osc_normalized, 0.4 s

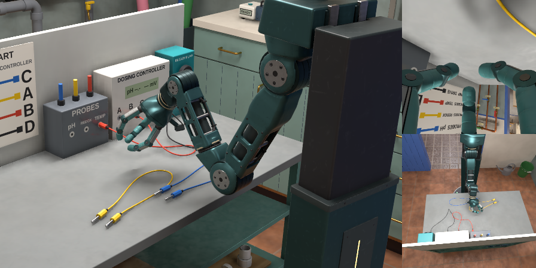R 514 150 105, 35 59 -73, -70 68 22, 30, tips 0 -24 153, 20 12 152, -20 12 152. Base. Camera -918 1075 849, 71 -59 -39, -62 -78 4

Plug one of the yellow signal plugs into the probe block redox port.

[-0.276, 0.304, -0.080, -0.113, 0.059, 0.416, 0.58, 0.000, 0.000, 0.000, 0.000, 0.000, 0.000, 0.000, 0.000, 0.000, 0.000, 0.000, 0.000]
